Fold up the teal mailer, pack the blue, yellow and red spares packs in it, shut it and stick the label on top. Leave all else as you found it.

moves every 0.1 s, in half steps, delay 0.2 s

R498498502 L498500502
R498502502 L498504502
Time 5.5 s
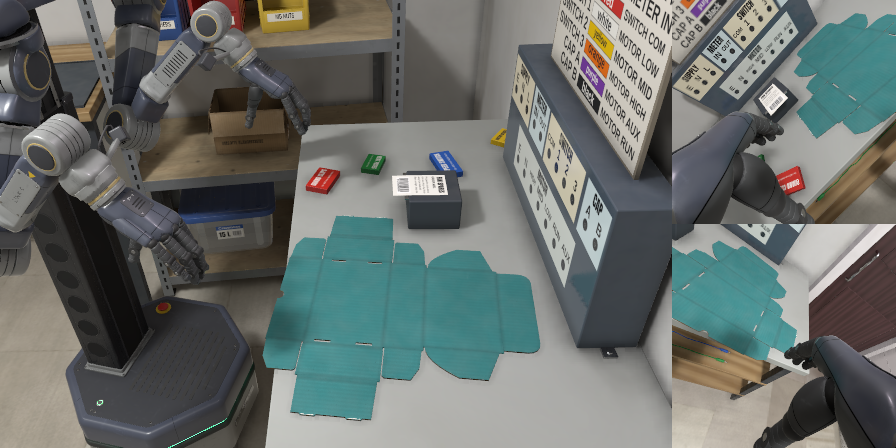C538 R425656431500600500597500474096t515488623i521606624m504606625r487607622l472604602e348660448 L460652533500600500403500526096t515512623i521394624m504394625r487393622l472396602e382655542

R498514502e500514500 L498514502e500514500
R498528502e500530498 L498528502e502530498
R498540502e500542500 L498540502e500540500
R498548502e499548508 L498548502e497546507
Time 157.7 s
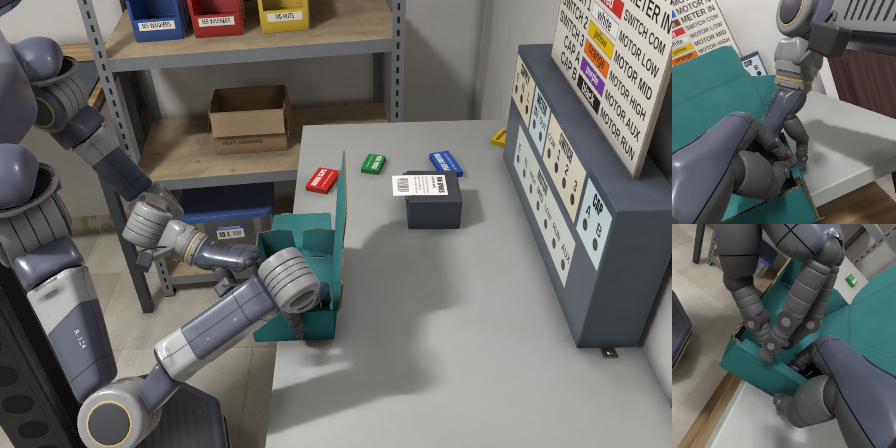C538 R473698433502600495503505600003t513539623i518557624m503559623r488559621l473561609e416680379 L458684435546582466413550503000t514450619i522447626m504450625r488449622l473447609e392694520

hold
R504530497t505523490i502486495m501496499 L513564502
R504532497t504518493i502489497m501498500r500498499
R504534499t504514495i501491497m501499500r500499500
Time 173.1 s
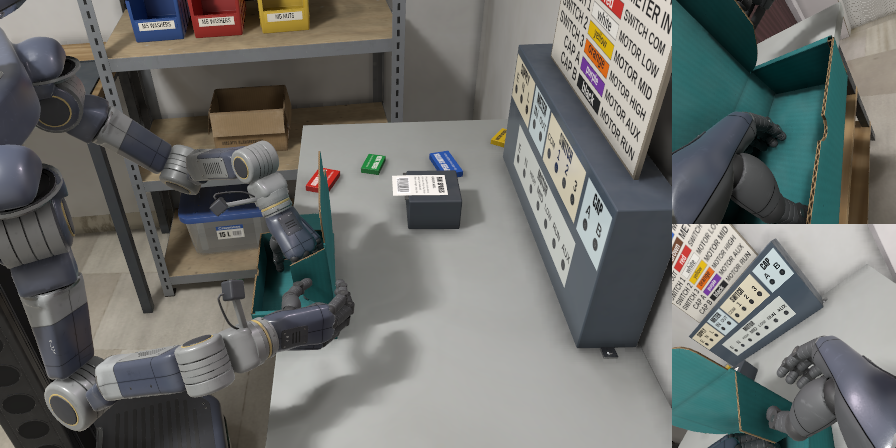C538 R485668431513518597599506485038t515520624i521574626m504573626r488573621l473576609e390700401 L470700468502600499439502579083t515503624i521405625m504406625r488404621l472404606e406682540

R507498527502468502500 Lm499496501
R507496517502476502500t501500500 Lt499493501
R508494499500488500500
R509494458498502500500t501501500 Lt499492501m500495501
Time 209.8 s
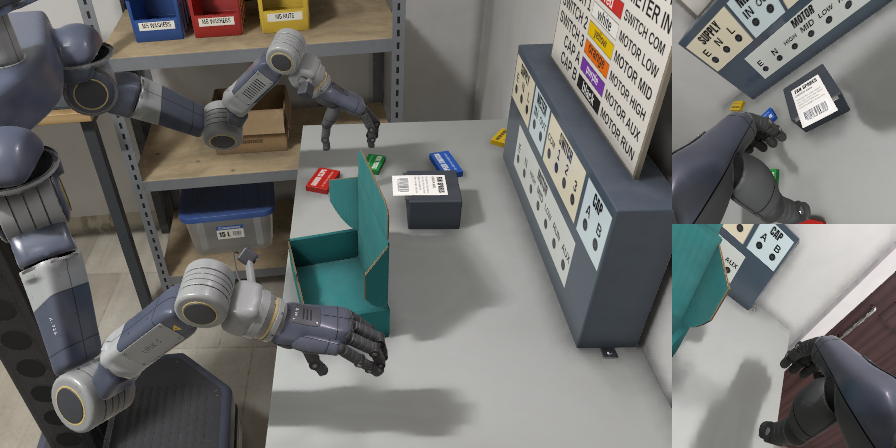C538 R495674395534594500594466500070t515504624i521589625m504589626r488590622l472592608e397688396 L498666536501600500401501489080t515501624i521406625m503405625r487405621l473404607e426668567

R521498513500490500500 L478498512500492500500 B504516479
R520498511500492500500 L478500512500492502500 B504516479
R518498509500492498500 L478498512500492502500 B504515480
R518498511500492498500 L480498512500492500500 B504514481
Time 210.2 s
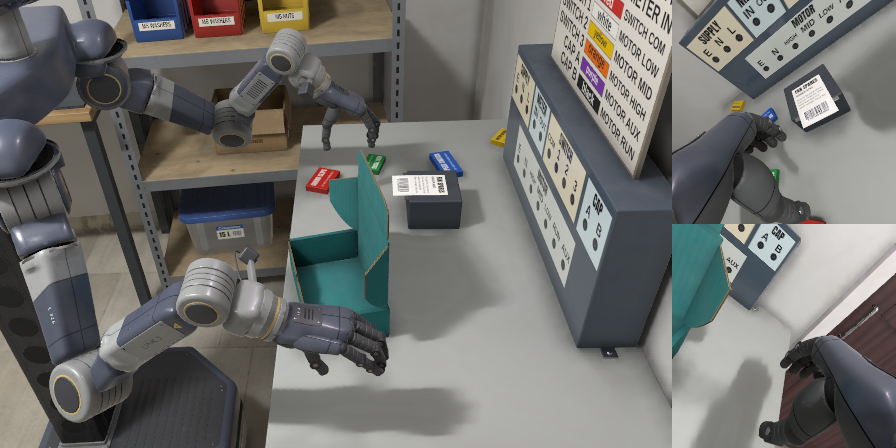C538 R495674395534594500594466500070t515504624i521589625m504589626r488590622l472592608e396686399 L498666536500600500401500489080t515501624i521406625m503405625r487405621l473404607e431670570

R518498511500492500500 L479500510500492500500 B504514481
R518498509500494500500 L481500509500492500500 B504514482
R516500509500494500500 L483498509500494500500 B504513483
R514498510500494500500 L483498509500494500500 B503511484
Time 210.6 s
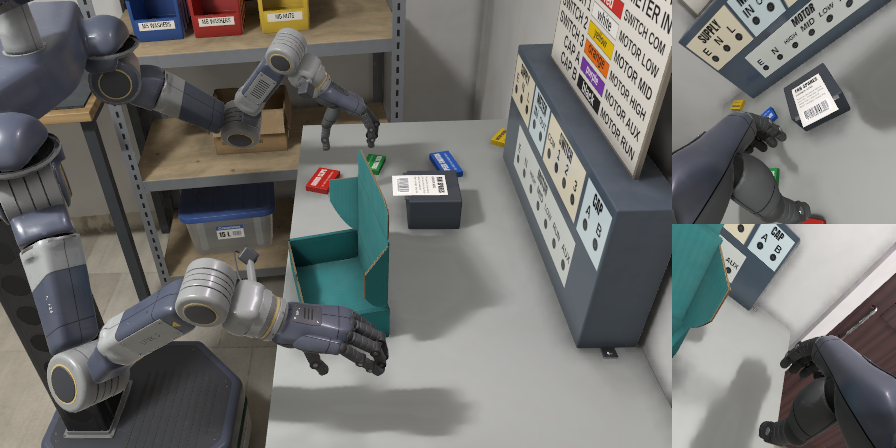C538 R495674395534594500594466500070t515504624i521589625m504589626r488590622l472592608e395684402 L498666536500600500401500489080t515501624i521406625m503405625r487405621l473404607e436671573

R514498508500494500500 L483498509500494500500 B503510485
R511498506500494498500e505490493 L485500507500494500500 B503510487
R509498506500496498500 L487500506500496500500 B502509489
R507498507500496500500 L489500508500496500500 B502507490
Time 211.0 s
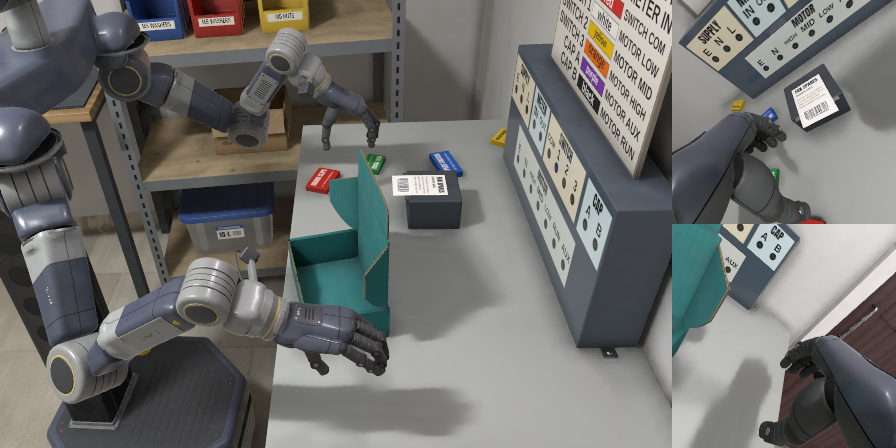C538 R496674395534594500594466500070t515504624i521589625m504589626r488590622l472592608e394682403 L498665536500600500401500489080t515501624i521406625m503405625r487405621l473404607e439672574

R505498505 L491498506 B501506492
R504498501500498500500 L492498501500498500500 B501505494
R502498502 B501504496
R500498502 L494498503 B501502497
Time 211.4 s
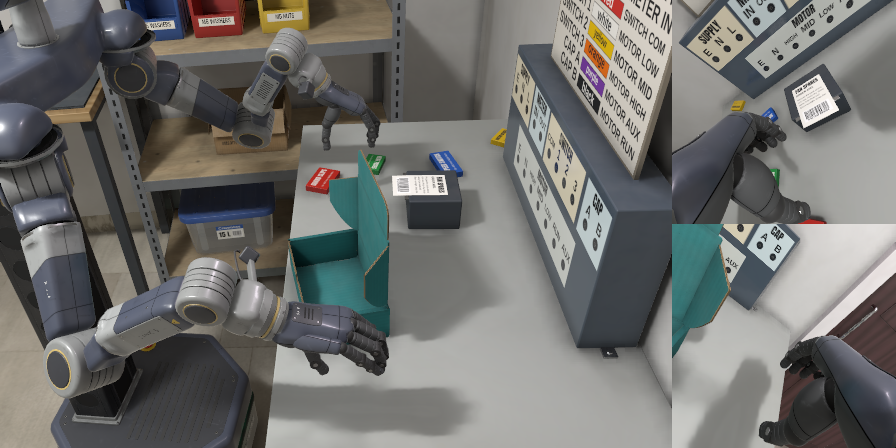C538 R495674395534594500594466500070t515504624i521589625m504589626r488590622l472592608e393681405 L498666536500600500401500489080t515501624i521406625m503405625r487405621l473404607e442673575

R500500502
hold
hold
hold
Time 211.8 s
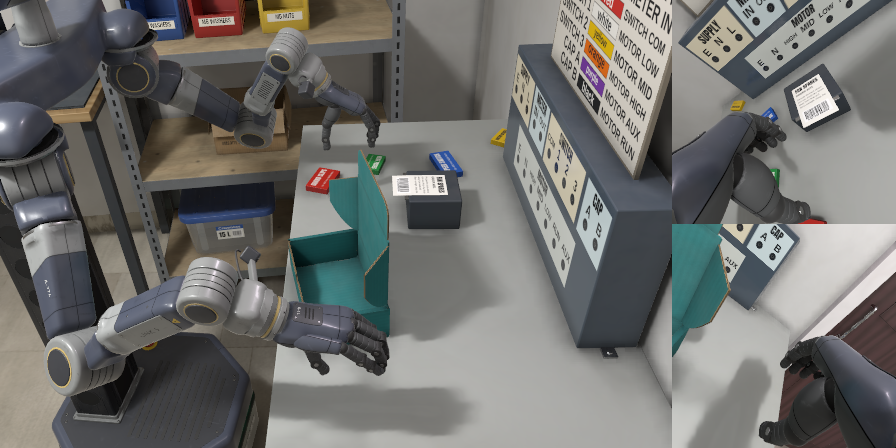C538 R496674395534594500594466500070t515504624i521589625m504589626r488590622l472592608e393681405 L498666536500600500401500489080t515501624i521406625m503405625r487405621l473404607e442673575

hold
L534508520500498500500t500505500i500496500m501496500r500496500l500497498
L572516540500496500500i500495500m501495500r500495500l500496498
L586520549500496500500m500496500
L586518549500496498500
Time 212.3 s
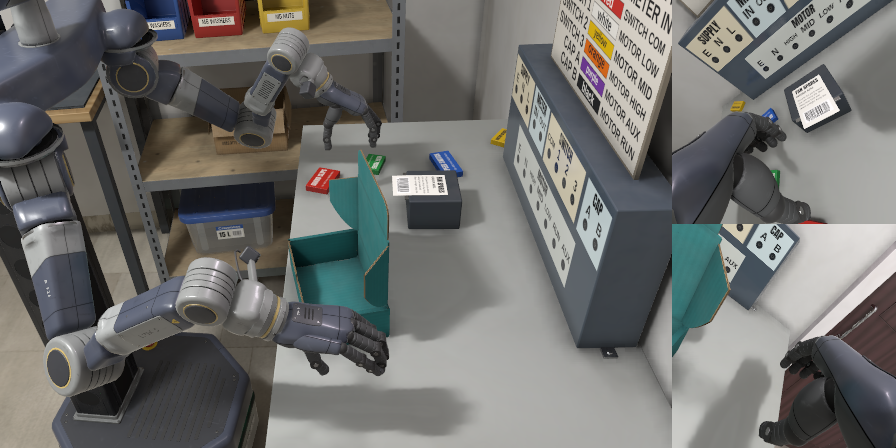C538 R495674395534594500594466500070t515504624i521589625m504589626r488590622l472592608e393681405 L503667539500600500401500488085t515503624i521403625m504403626r487403621l473404606e443672576

L586518548500494498500l499498499
L586518548500494498500
L586518548500496498500
L586518548500496498500
